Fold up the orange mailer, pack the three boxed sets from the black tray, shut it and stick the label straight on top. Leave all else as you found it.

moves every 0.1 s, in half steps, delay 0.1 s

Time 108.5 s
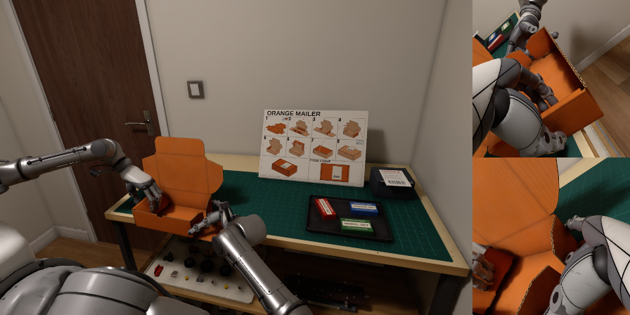C524 R464635436407530522527512596099t508480628i523647613m506543569r489540608e534631318 L415632454502600499406502534038t515469634i525416636m507414635r489420631e316582423

L497504501504500512500t500498500e512482508
L497502501503500510500
L497502501502500507500t500498500
Lr501500500
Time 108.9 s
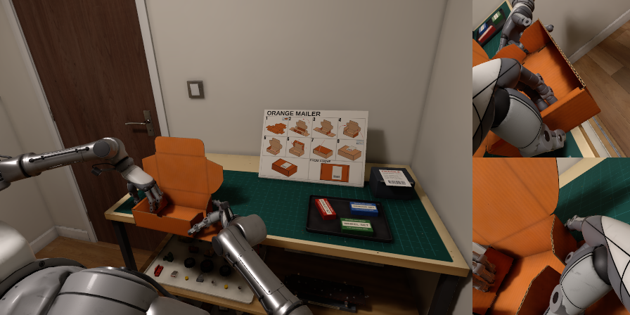C524 R464635436407530522527512596099t508480628i523647613m506543569r489540608e534631318 L414632454496600502406495534036t516467634i525416636m507414635r488420631e317579424

Lt500498500
hold
Lt500498500
Lr499500500
Lt500498500
hold
Lt500498500
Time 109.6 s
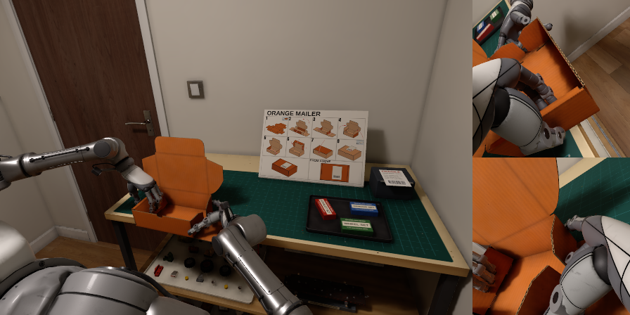C524 R464635436407530522527512596099t508480628i523647613m506543569r489540608e534631318 L414632454495600502406495534032t516463634i525416636m507414635r488419631e317579424

hold
Lt500498500
hold
Lt500498500
hold
Lt500498500
hold
L500500500t500498500
L500500500499500497500
L499498502498500493500t500497499i500504500m500502500
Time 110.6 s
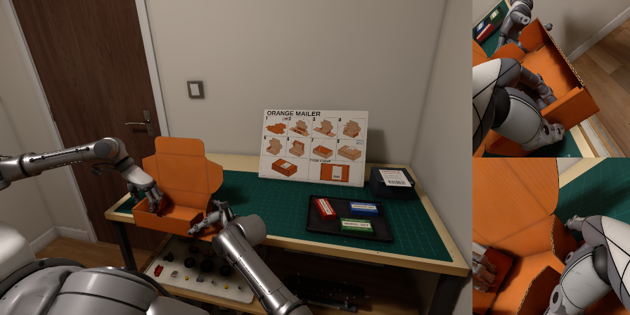C524 R464635436407530522527512596099t508480628i523647613m506543569r489540608e534631318 L414632454495600502406495534029t517460634i525416636m507414635r488419631e317579424

L497496501497500490500t502483493i499512498m500506499r500502500
L497496501496500492500t504469484i499521495m500511497r500505499
L497496501496500492500t505463479i498525493m500512497r500506499
L503496499496500492500t504466481i499520495r500505499
